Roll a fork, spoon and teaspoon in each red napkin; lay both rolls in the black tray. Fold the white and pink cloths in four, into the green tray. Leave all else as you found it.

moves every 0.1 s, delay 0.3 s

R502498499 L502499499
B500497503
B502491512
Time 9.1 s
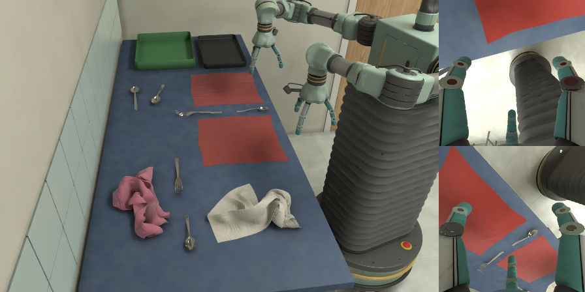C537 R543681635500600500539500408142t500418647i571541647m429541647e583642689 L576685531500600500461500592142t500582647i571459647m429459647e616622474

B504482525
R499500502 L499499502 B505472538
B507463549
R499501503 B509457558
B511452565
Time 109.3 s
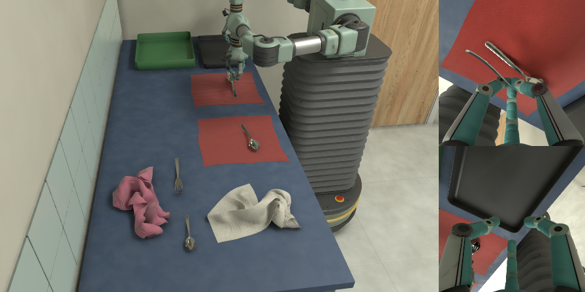C537 R517688717499600499599501513049t500467646i528516646m472516646e548636780 L516701647500600500402500520000t500506647i505496647m493496647e541643580

L497501510501494500500
L498503509500496500500
L499505509500498501500
L499507509
L500507508
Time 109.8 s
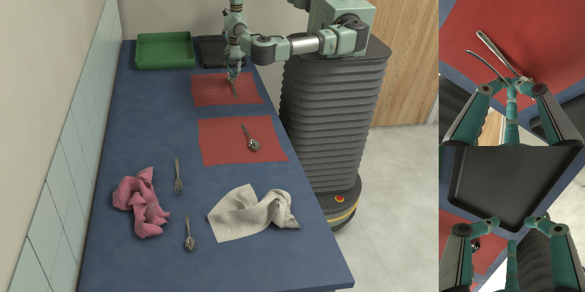C537 R517688717499600499599501513049t500467646i528516646m472516646e548636780 L514702652500600500400500507000t500506647i505496647m493496647e539644586

L500504505500499500500
L501501502
hold
hold
hold
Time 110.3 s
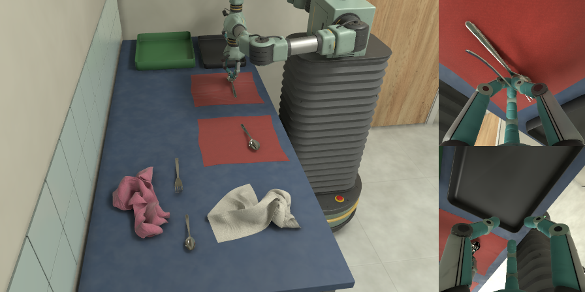C537 R517688717499600499599501513049t500467646i528516646m472516646e548636780 L513705656500600500400500506000t500506647i505496647m493496647e538646590

hold
hold
L502499498
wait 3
L501501499
L500504499
L500507499
L500507499
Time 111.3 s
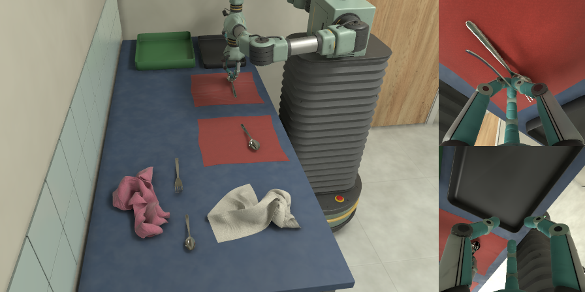C537 R517688717499600499599501513049t500467646i528516646m472516646e548636780 L513705656500600500400500505000t500506647i505496647m493496647e538647590

hold
L501501500
hold
hold
hold
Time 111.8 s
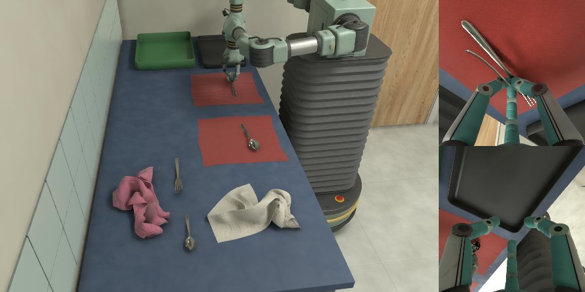C537 R517688717499600499599501513049t500467646i528516646m472516646e548636780 L513708656500600500400500505000t500506647i505496647m493496647e538648590

Lt500493496
Lt500499498i498503497m502501498
Lt500512499i510496499m491495500
Lt500519499i518491499m484491500
Lt500519500i517490500m484491501
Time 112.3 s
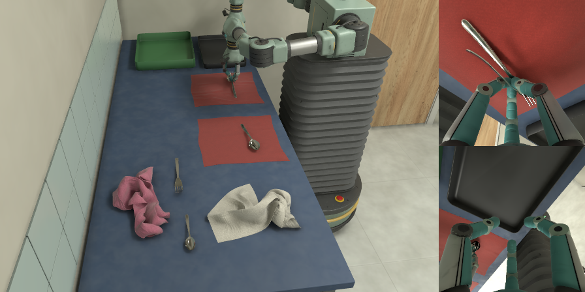C537 R517688717499600499599501513049t500467646i528516646m472516646e548636780 L513708656500600500400500505000t500506647i505496647m493496647e538649590

Lt500511500
hold
hold
Li501500500
hold
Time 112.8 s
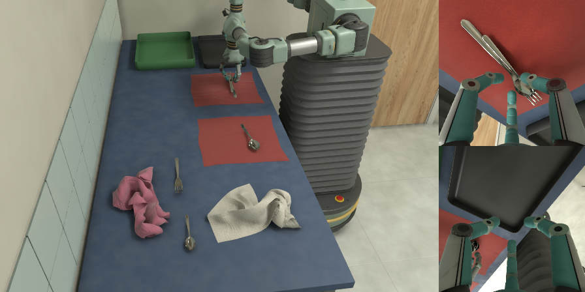C537 R517688717499600499599501513049t500467646i528516646m472516646e548636780 L513708656500600500400500505036t500527647i522487646m477487647e538649590

hold
R502499498500503500500t500504500i496498500m504498500 L502490497500499500500t500498500i498501500m503501499
R504499497500506500500 L503481496500498500500t500494498i493504498m509505497
R505500495500508500500t500504500i496498500m504498500 L504475495500496500500t500498499i498501499m503502499
R505500495500508500500t500504500i496498500m504498500 L505477495500495500500t500494498i493504497m508504497
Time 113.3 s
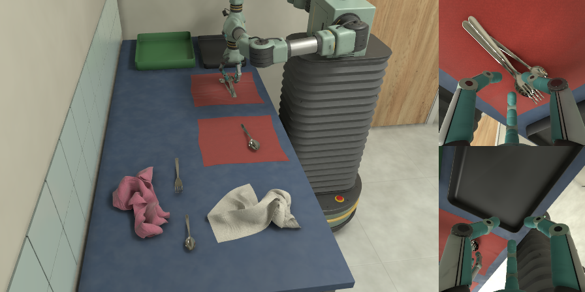C537 R517688717499600499599501513049t500467646i528516646m472516646e548636780 L513708656500600500400500505040t500528647i524486646m476486647e538649590

R505500495500508500500t500502499i498498499m503498499 L506483494500493500500t500500501i499501500m501500500
R504500495500509500500t500506498i492495497m508495497 L506490493500491500500t500496499i494503498m505503498
R505500494500510500500t500501500i498499500m502499500 L507495492500489500500t500503501i504498502m495497502
R505500494500511500500t500505499i494496498m506496498 L508498491500488500500t500503501
R506501494500512500500t500499502i502501502m497501502 L509499490500487500500
